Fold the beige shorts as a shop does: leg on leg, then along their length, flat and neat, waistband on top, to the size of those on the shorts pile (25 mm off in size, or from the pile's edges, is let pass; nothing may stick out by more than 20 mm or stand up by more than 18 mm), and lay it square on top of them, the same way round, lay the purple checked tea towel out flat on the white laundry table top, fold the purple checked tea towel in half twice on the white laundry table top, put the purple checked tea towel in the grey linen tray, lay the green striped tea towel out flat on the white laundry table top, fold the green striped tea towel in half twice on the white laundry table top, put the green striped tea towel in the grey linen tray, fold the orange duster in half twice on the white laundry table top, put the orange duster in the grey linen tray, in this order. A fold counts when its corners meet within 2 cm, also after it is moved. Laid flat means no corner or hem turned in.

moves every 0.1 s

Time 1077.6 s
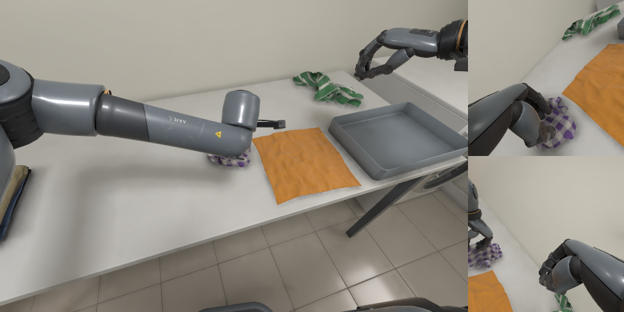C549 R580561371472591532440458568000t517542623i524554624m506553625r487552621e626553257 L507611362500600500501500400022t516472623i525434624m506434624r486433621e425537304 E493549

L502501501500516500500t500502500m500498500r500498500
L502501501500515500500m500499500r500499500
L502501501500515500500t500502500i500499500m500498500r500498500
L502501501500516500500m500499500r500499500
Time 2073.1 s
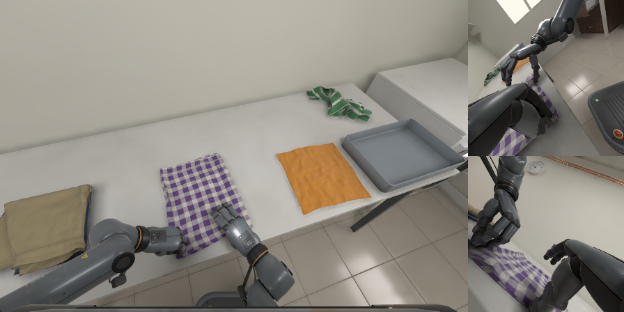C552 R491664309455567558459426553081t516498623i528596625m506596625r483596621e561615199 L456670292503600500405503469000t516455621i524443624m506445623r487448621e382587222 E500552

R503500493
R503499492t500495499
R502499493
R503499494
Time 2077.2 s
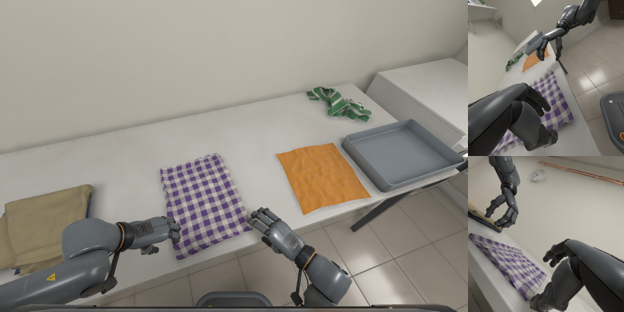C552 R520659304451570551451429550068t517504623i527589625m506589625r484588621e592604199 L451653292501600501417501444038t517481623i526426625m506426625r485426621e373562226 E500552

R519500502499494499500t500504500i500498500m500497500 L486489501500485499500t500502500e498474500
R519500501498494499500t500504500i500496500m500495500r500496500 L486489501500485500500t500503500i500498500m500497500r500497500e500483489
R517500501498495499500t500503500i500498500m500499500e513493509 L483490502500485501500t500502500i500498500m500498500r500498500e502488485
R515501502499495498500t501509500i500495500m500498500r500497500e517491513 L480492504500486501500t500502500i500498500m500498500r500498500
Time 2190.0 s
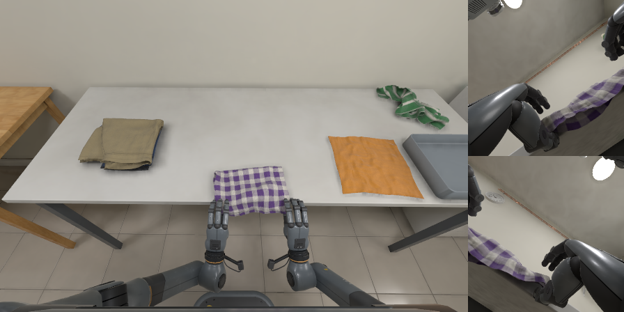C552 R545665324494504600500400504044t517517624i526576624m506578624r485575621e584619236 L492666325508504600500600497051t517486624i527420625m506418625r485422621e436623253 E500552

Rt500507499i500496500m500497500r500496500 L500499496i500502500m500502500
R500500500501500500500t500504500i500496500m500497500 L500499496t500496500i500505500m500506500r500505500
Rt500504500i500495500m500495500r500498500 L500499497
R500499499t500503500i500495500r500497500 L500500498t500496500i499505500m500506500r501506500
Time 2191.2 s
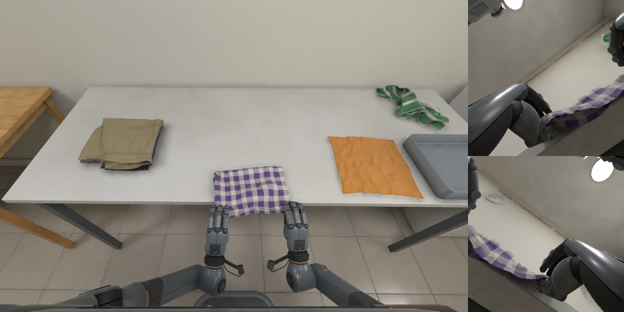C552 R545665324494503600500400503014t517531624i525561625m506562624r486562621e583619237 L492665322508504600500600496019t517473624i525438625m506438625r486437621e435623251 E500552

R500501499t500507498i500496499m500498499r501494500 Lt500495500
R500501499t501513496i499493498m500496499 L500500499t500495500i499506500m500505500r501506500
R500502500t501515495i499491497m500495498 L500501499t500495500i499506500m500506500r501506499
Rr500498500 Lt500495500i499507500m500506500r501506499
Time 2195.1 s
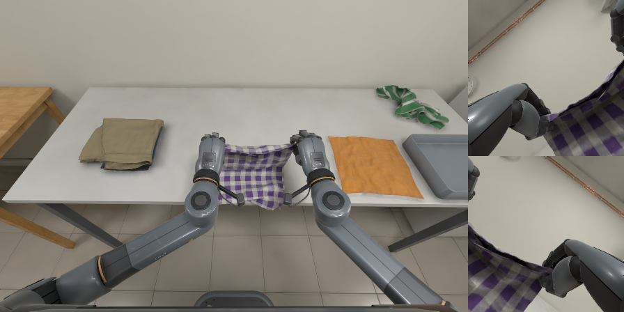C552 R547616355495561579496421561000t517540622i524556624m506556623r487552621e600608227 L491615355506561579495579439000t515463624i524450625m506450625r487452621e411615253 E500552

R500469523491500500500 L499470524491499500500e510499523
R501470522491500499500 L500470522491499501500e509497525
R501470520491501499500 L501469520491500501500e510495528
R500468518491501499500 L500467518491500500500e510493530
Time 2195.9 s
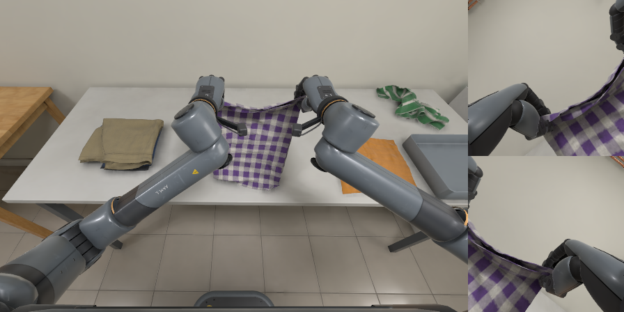C552 R547588371496580560495440580000t517540622i524556624m506556623r487552621e613590260 L491587371505580559494559420000t515463624i524450625m506450626r487452621e420609278 E500552

R500464514491500499500 L500464514491499500500
R500463513491500499500 L500463513491500501500
R500464512491500500500 L500464512492500501500
R500465510492500500500 L500466510493500500500
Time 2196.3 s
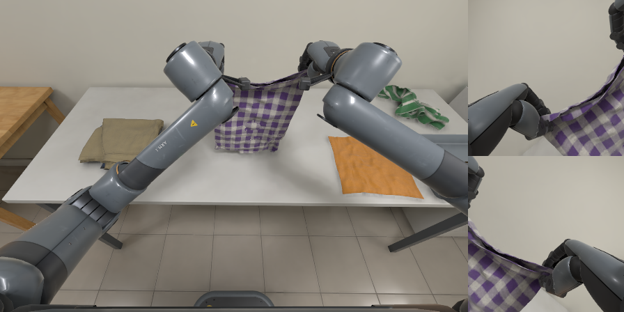C552 R547572376497588548495452587000t517540622i524556624m506556623r487552621e613579274 L491572377503588548493548413000t515463624i524450625m506449626r487452621e427599292 E500552

R500470508493500500500 L500470508493500500500
R500478505495500500500r500499500 L500477506495500500500
R500484503497500500500 L500484504497500501500
R500492502 L499492501
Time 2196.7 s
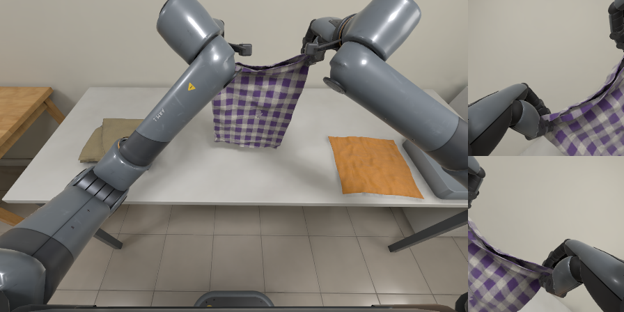C552 R547563378497591542494458591000t517540622i524556624m506556623r487552621e611572281 L491563379503591542493542410000t515463624i524450625m506449626r487452621e432592300 E500552

R500497501 L500497500
L500500500
hold
hold
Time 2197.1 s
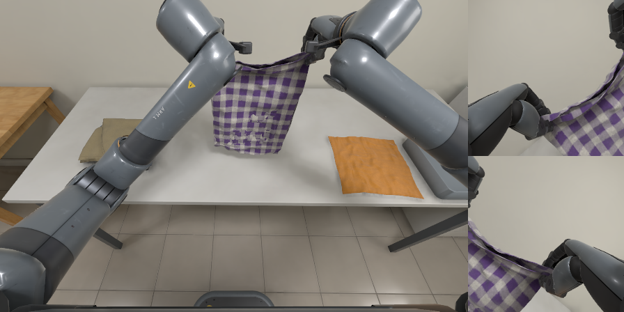C552 R547563378497591542494458591000t517540622i524556624m506556623r487551621e611572282 L491563379503591542493542410000t515463624i524450625m506449626r487452621e432591300 E500552

hold
hold
hold
hold
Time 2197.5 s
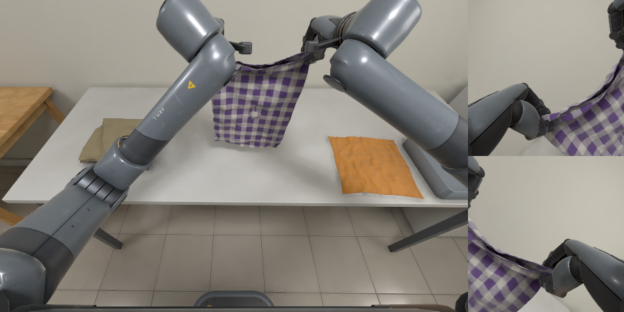C552 R547563378497591542494458591000t517540622i524556624m506556623r487551621e611572282 L491563379503591542493542410000t515463624i524450625m506449626r487452621e432591300 E500552

hold
hold
hold
hold
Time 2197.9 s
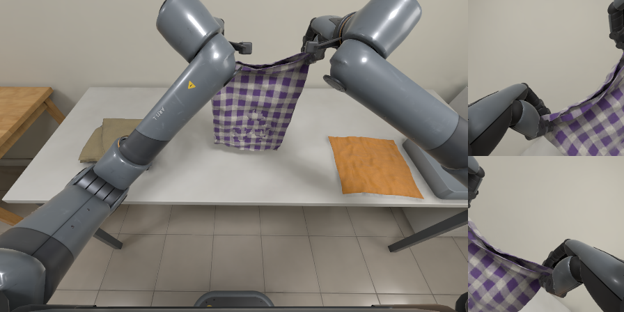C552 R547563378497591542494458591000t517540622i524556624m506556623r487551621e611572282 L491563379503591542493542410000t515463624i524450625m506449626r487452621e432591300 E500552

hold
hold
hold
hold
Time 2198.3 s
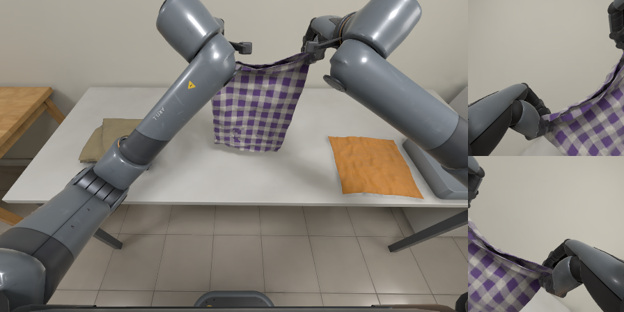C552 R547563378497591542494458591000t517540622i524556624m506556623r487551621e611572282 L491563379503591542493542410000t515463624i524450625m506449626r487452621e432591300 E500552

hold
hold
hold
hold
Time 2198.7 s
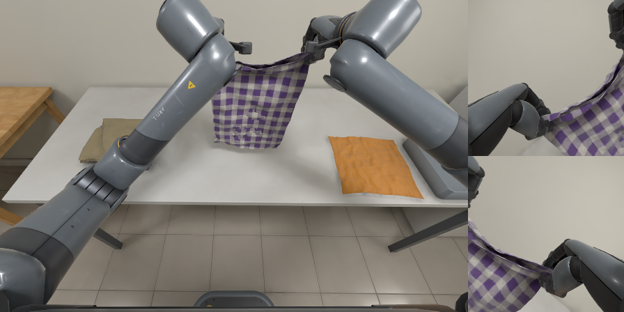C552 R547563378497591542494458590000t517540622i524556624m506556623r487551621e611572282 L491563379503591542493542410000t515463624i524450625m506449626r487452621e432591300 E500552

hold
hold
hold
hold
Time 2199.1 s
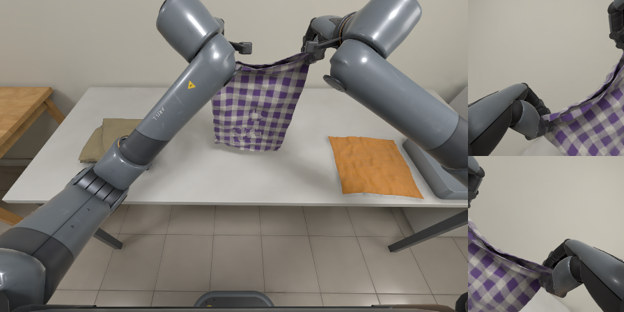C552 R547563378497591542494458590000t517540622i524556624m506556623r487551621e611572282 L491563379503591542493542410000t515463624i524450625m506449626r487452621e432591300 E500552

hold
hold
hold
hold
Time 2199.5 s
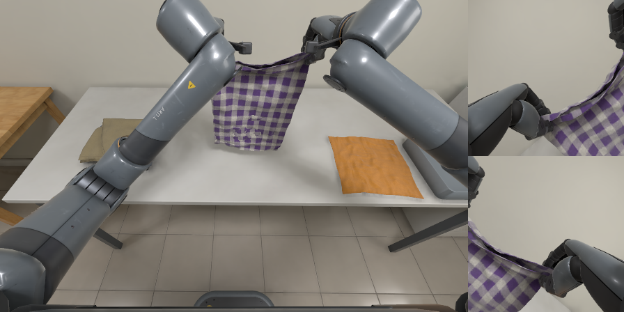C552 R547563378497591542494458590000t517540622i524556624m506556623r487551621e611572282 L491563379503591542493542410000t515463624i524450625m506449626r487452621e432591300 E500552

hold
hold
hold
hold
hold
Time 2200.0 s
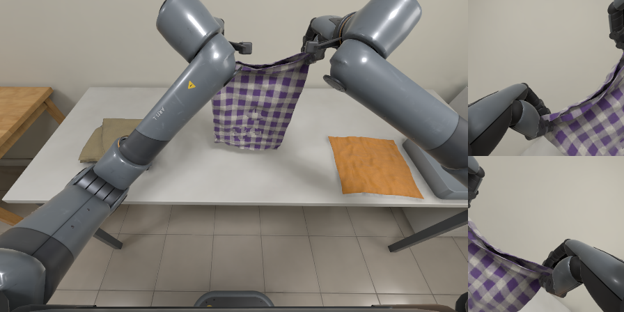C552 R547563378497591542494458590000t517540622i524556624m506556623r487551621e611572282 L491563379503591542493542410000t515463624i524450625m506449626r487452621e432591300 E500552

hold
hold
hold
hold
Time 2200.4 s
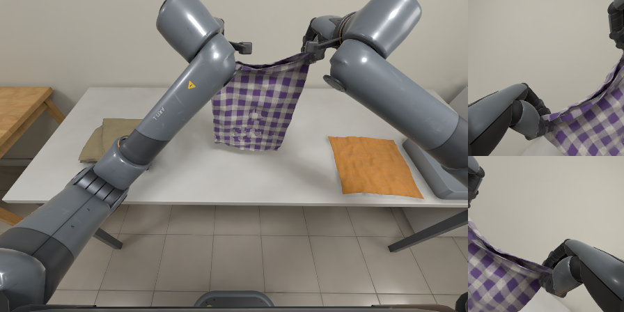C552 R547563378497591542494458590000t517540622i524556624m506556623r487551621e611572282 L491563379503591542493542410000t515463624i524450625m506449626r487452621e432591300 E500552

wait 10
R500500499
R500500496498500499500 L500499497497500500500
R500499493495500499500 L500499493495500500500
R499499490492500500500 L500499489492500500500
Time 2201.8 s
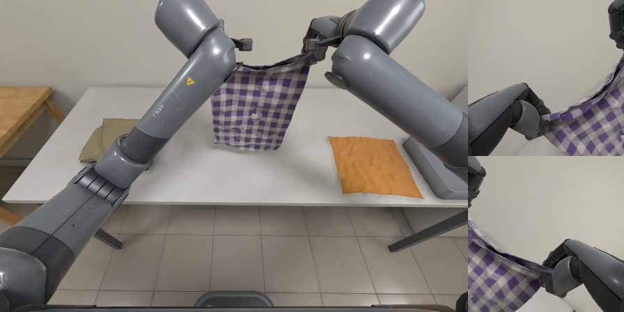C552 R547563376498593537494463593000t517540622i524556624m506556623r487551621e611571282 L491563377503593537492537408000t515463624i524450625m506449626r487452621e433591301 E500552

R499499487490500500500t501511496 L500499487490500500500e505493506
R500499485489500499500 L500498485490500501500
R500499485489500499500 L500498484489500501500
R499499485489500499500 L500498484489500500500
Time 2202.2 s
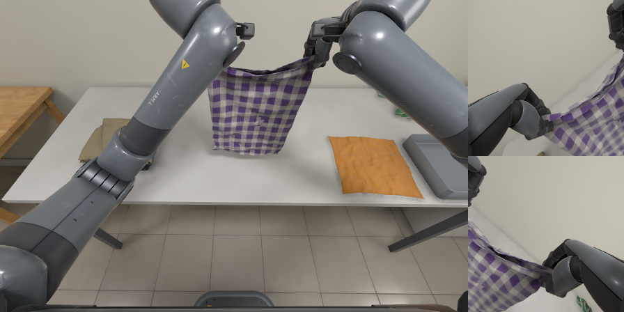C552 R547563369498598522494478597000t517540622i524556624m506555623r487551621e611567284 L491562370502598522492522403000t515463624i524450625m506449626r487452621e436588303 E500552

R499499484489500499500 L500499485489500500500
R499499483489500499500 L500499484489500501500e505492505
R500499483489500499500 L501498484489500501500e485480509
R500500483489500499500 L500499483489500501500e465467511
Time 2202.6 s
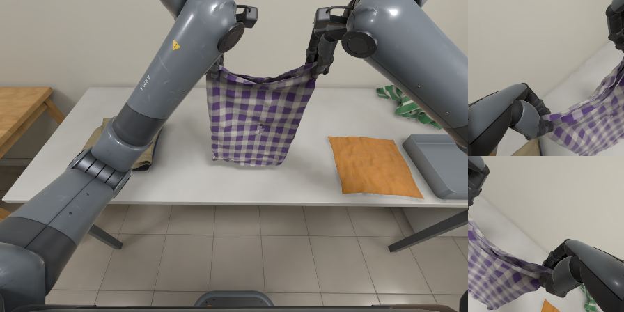C552 R547563361500600506494494600000t517540622i524556624m506555623r487551621e610564286 L491562362500600506492506401000t515463624i524450625m506449626r487452621e435583306 E500552

R499500483489500499500 L499499483489500500500e462463508
R498499482489500499500 L499499482490500500500e469466505
R499500481490500499500e504487499 L500499481490500500500e477469503
R501500479490500499500e508481494 L500500480490500500500e481474501
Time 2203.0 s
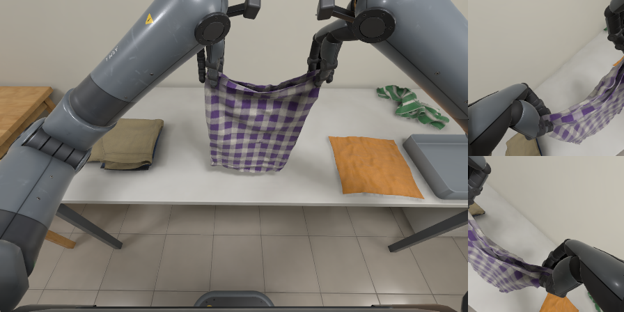C552 R547563354501600492494508599000t517540622i524556624m506555623r487551621e611561287 L491563354499600492492492401000t515463624i524450625m506449626r487452621e422569308 E500552

R502501477490500499500e509480492 L500500478490500500500e482476499
R500502476490500500500e509482492 L500501476490500501500e487479499
R499502476490500500500e508482491 L500501476490500501500e487483498
R499502477491500499500e507482491 L500503476490500500500e488485497
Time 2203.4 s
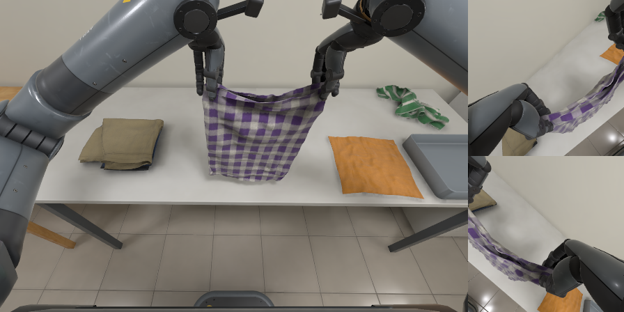C552 R547564342502597475494525597000t517540622i524556624m506555623r487551621e614553283 L491564342498597475492475403000t515463624i524450625m506449626r487452621e415559308 E500552

R500503477490500499500e507482490 L500503477490500500500e490488497
R500503478490500500500e506482490 L500503478490500500500e494490498
R500504479490500500500e505483491 L500504479490500501500e493490498
R500505481491500499500e503486493 L500505481491500501500e495489498
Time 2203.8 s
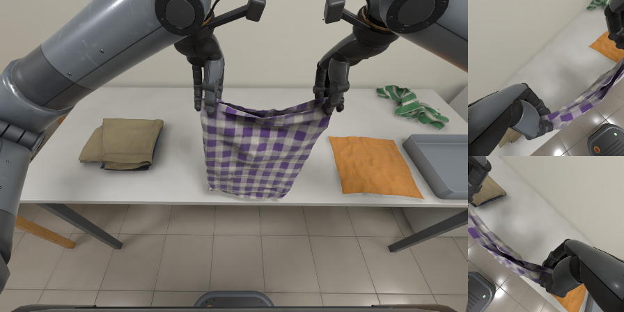C552 R547566332503592461494539592000t517540622i524556624m506555623r487551621e617545279 L490565332497592461493461408000t515463624i524450625m506449626r487452621e412554307 E500552

R500506483491500499500e502492495 L501505484491500500500e492488496
R500509485493500500500 L500508486493500500500e492489496
R499513486 L500512487e489490494
R499518487498500500500 L501518487499500500500e487490493
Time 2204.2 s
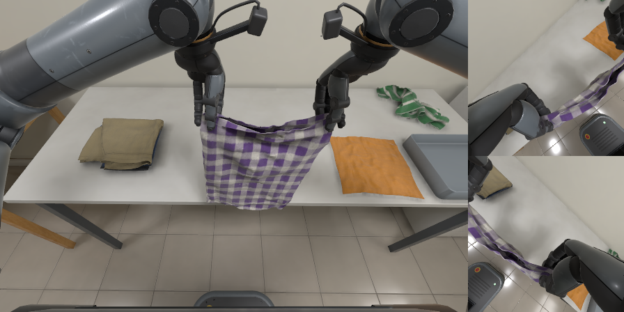C552 R546571325503589454494546589000t517540622i524556624m506555623r487551621e619543275 L491570325497589454493454411000t515463624i524450625m506449626r487452621e408549304 E500552

R500522489 L500522488499500500500e489493493
R500523494 L500523493e489494493
R501522500 L500522500499500500500e492496495
R500521507 L499521508e497502498
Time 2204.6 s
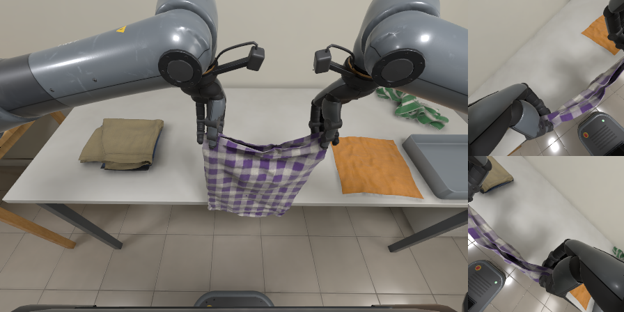C552 R546581323503588453494547588000t517540622i524556624m506555623r487551621e620545272 L491580324496588453493453412000t515463624i524450625m506449626r487452621e404547302 E500552

R500518514 L500518514e499505500
R500513517 L500513517
R500508518 L500507518501500500500
R500504518501500500500 L499505518502500500500
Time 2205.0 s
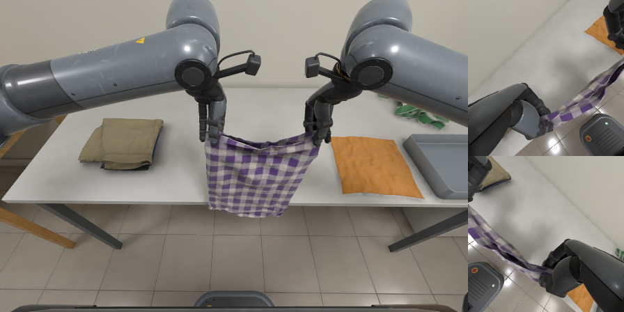C552 R546586330503588453494547588000t517540622i524556624m506555623r487551621e619549276 L491585331496588453493453412000t515463624i524450625m506449626r487452621e404548302 E500552

R500503519502500500500 L500503519
R500502521502500500500 L500503521
R501502523 L500502523501500500500
R501502523501500500500 L500501522502500500500
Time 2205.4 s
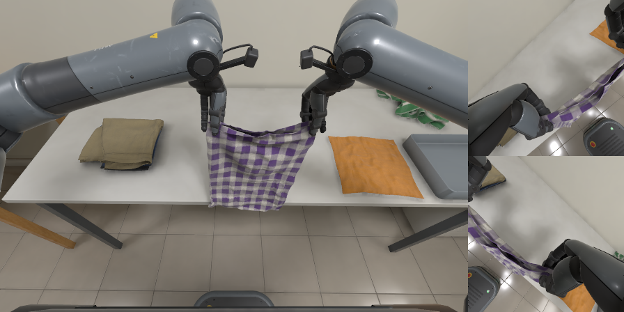C552 R547587340503589454494546589000t517540622i524556624m506555623r487551621e616552281 L491586341496589455493454411000t515463624i524450625m506449626r487452621e407549304 E500552

R500501520 L500501520
R500499515502500500500 L500500515
R500499510 L500500510
R500499505 L500500505501500500500
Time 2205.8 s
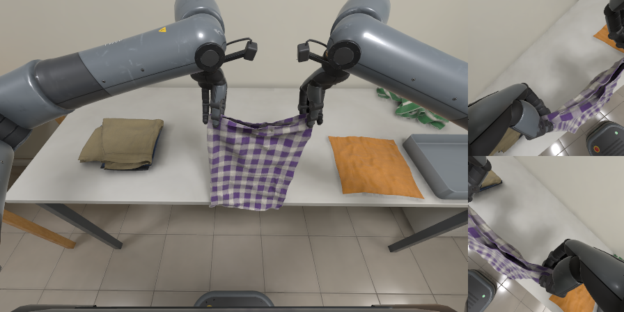C552 R547587346503590456494544590000t517540622i524556624m506555623r487551621e613553285 L491586347496589456493455411000t515463624i524450625m506449626r487452621e409549306 E500552

hold
R500500500
hold
hold
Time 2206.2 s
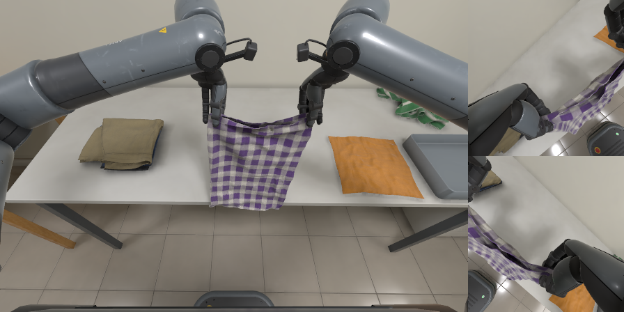C552 R547587346503590456494544590000t517540622i524556624m506555623r487551621e613553285 L491586347496590456493456410000t515463624i524450625m506449626r487452621e409549306 E500552

hold
hold
hold
hold
hold
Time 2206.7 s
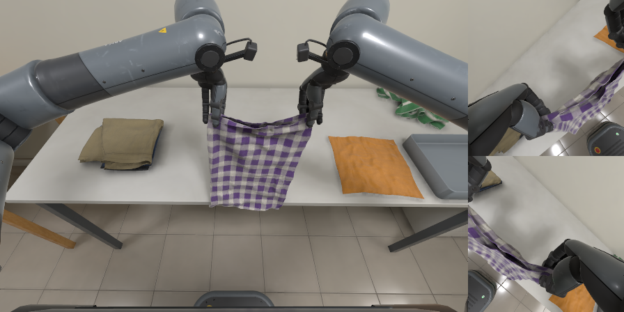C552 R547587346503590456494544590000t517540622i524556624m506555623r487551621e613553285 L491586347497590456493456410000t515463624i524450625m506449626r487452621e409549306 E500552

R500500503 L500500503
R500500508501500500500 L500500507501500499500
R500501512502500501500 L500501512502500499500
R500503515503500501500 L499502515503500500500
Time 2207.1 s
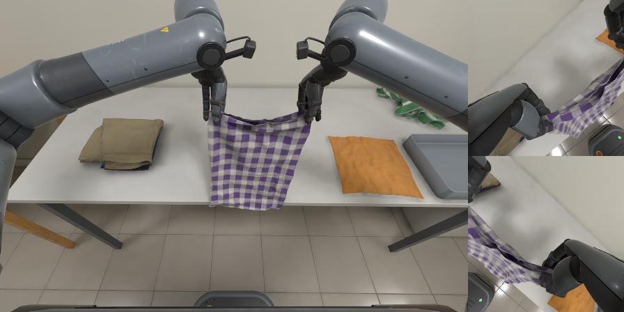C552 R547587350502591458494542590000t517540622i524556624m506555623r487551621e612554286 L491587351497591458493458410000t515463624i524450625m506449626r487452621e410550306 E500552

R500504516503500500500 L499503516504500500500
R500504515503500500500 L500504515504500500500
R500504515504501500500 L499504515503500500500
R500505514504501500500 L500505514503500500500
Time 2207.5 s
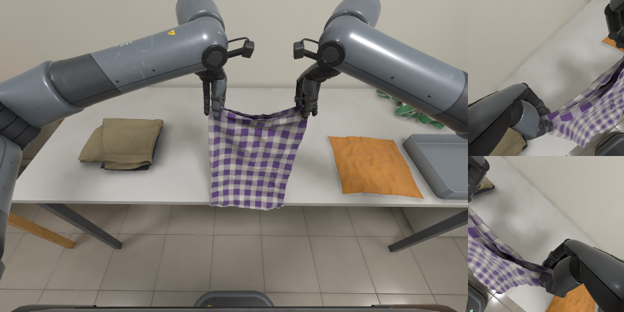C552 R547589358502593463495537593000t517540622i524556624m506555623r487551621e610555288 L491589358497593462493462408000t515463624i524450625m506449626r487452621e412550307 E500552

R500506514504500501500 L500506514504500499500
R500507513504500501500 L500507513504500499500
R500508513503500500500 L500508513504500500500
R500509513503500500500 L500508513504500500500
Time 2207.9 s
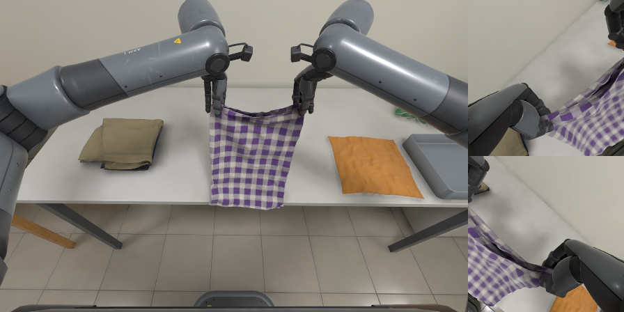C552 R547592363502594466495534594000t517540622i524556624m506555623r487551621e608557290 L491591364498594467493467406000t515463624i524450625m506449626r487452621e413552307 E500552

R500510513504500500500 L500510513503500500500
R500511512504500500500 L500511512503500500500
R500510511504500500500 L499510510504500500500
R500509508503500500500 L499509508503500500500
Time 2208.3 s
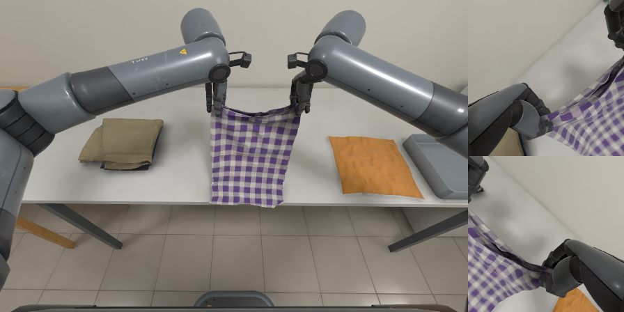C552 R547598369502596472494528596000t517540622i524556624m506555623r487551621e607559291 L491597369498596472492472404000t515463624i524450625m506449626r487452621e414554308 E500552

R500507506502500500500 L500508506502500499500
R500505504502500500500 L500505504502500499500
R500503502 L500502502
hold
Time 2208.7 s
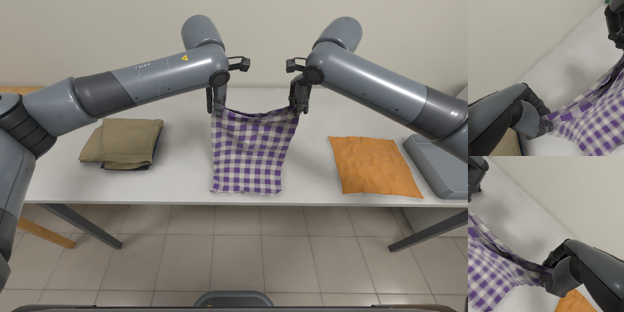C552 R547600371502597474495526596000t517540622i524556624m506555623r487551621e607561291 L491599371499597474492474404000t515463624i524450625m506449626r487452621e414555308 E500552

hold
hold
L500500500
hold
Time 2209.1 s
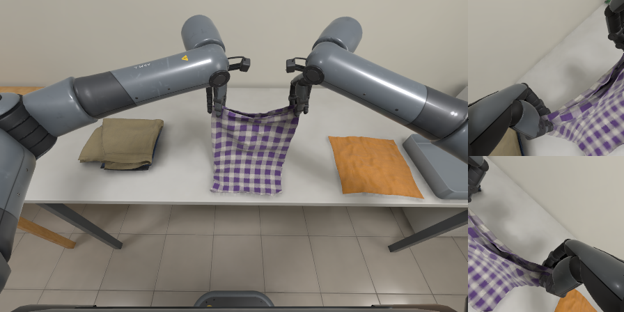C552 R547600371502597474494526596000t517540622i524556624m506555623r487551621e607561291 L491599371499597474492474404000t515463624i524450625m506449626r487452621e414556308 E500552

hold
hold
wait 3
R500502503501500501500 L500502503501500500500
R500505506503500501500 L500505507503500500500
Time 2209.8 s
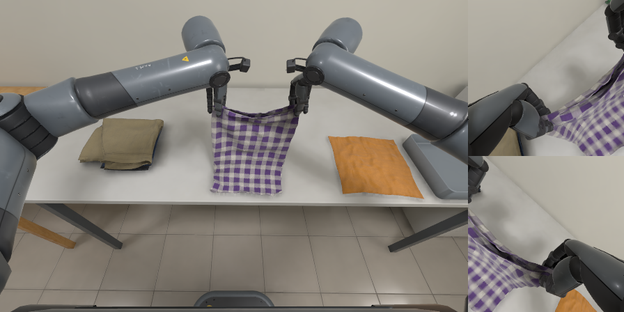C552 R547600372501597475494525597000t517540622i524556624m506555623r487551621e607561291 L491599372499597476492475403000t515463624i524450625m506449626r487452621e414556308 E500552

R500509510505500500500 L500510511505500500500e499501499
R499512512507500500500 L499513514507500500500
R499513512508500501500 L498513514507500500500
R499514511507500501500 L499515513507500500500
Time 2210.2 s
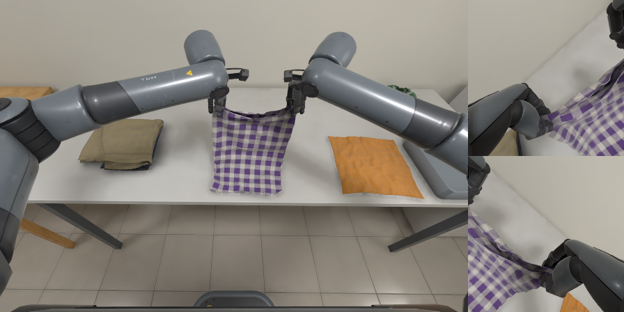C552 R547606377500599485494515599000t517540622i524556624m506555623r487551621e607564290 L491605379499599485492485401000t515463624i524450625m506449626r487452621e414557308 E500552

R499515510507500500500 L499515512508500500500
R499516510508500500500 L499516511508500500500
R499518509509500501500e502508495 L499518511509500499500
R498519509509500501500 L498520511509500499500
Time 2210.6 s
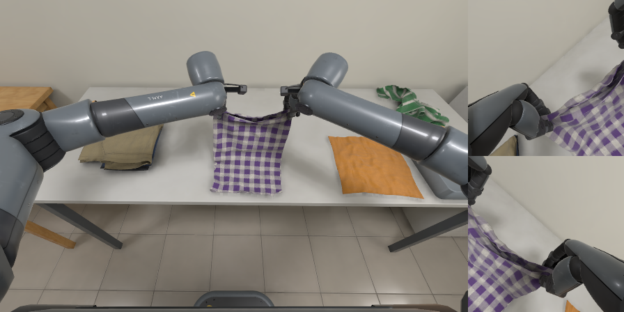C552 R546613382500600497494503600000t517540622i524556624m506555623r487551621e607568289 L490613384499600497492497400000t515463624i524450625m506449625r487452621e414562307 E500552

R498519507510500501500 L498519509509500499500
R498518504510500501500 L499517506510500499500
R499514500510500500500 L499514501510500499500
R499510496510500500500 L499510496511500499500
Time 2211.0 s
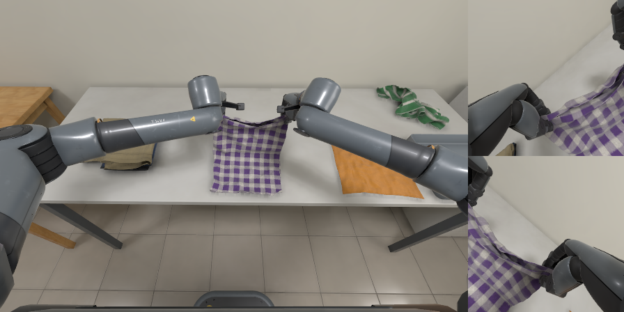C552 R545620384499599512494488599000t517540622i524556624m506555623r487551621e607574285 L490620387501599512492512401000t515463624i524450625m506449625r487452621e413568304 E500552

R499507490511500501500 L498507490511500500500
R499506487511500501500 L498506487511500500500
R499505485511500501500 L499505485511500499500
R499506483511500501500 L499506484511500499500
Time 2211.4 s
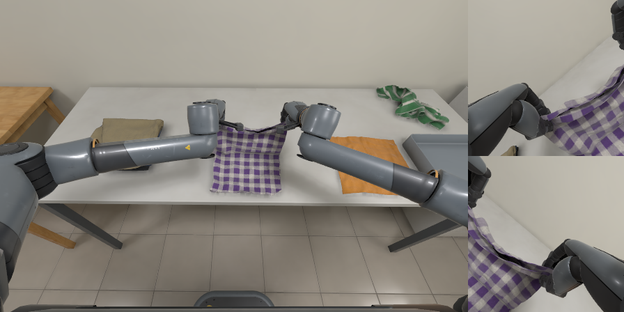C552 R545623379498596529494471596000t517540622i524556624m506555623r487551621e611579278 L489622382502596529492529404000t515463624i524450625m506450625r487452621e408574300 E500552

R498507483510500501500 L499507484510500499500m500507497e490510489
R498508483510500500500 L499508483510500499500e491509489
R498509483510500500500 L499509483510500499500
R499511482509500501500 L498510482509500500500
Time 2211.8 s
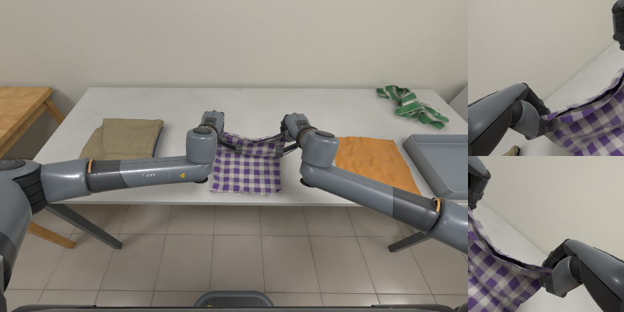C552 R544626372497591541495459591000t517540622i524556624m506555623r487551621e613586268 L489625375503591541493541409000t515463624i524450625m506450625r487452621e404579294 E500552

R498511481509499501500 L498511481509500500500
R498512481509500500500e501514478 L498512480509500499500
R498513481509500500500e499513479 L499513481509500499500
R498514481509500501500e498514477 L499514481509500500500
